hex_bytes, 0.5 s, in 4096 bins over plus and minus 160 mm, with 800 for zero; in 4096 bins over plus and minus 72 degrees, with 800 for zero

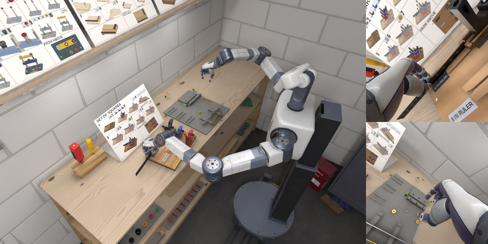R 147 970 1399, -5 100 0, -84 -4 54, 24, tips 15 20 124, 15 74 125, 6 44 74, -10 40 66, -21 39 59. L -197 1206 981, -12 99 -9, 78 4 -63, 0, tips 15 -40 124, 21 -54 126, 4 -52 124, -12 -47 120, -27 -50 109. Base. Camera 1253, 0 70 72, 100 1 0

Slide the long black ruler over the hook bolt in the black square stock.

CF095BA7480C84D941BF18008008008008008008008008008008008008008008007FA7FB7FA800800800FFF800800800800800800800800800800800800800800800800800800
